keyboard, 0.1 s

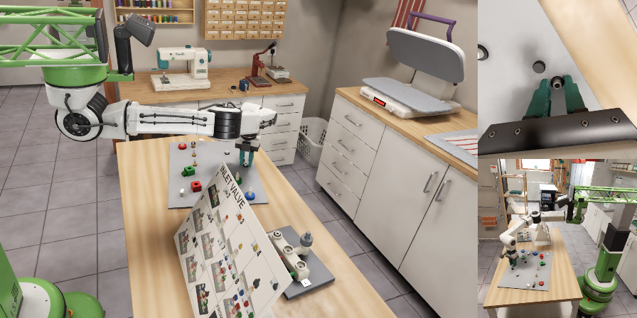R 80 740 1156, 0 100 0, 97 0 -24, 26. Base. Camera 769, 4 53 85, 100 -7 0

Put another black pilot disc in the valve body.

> x26
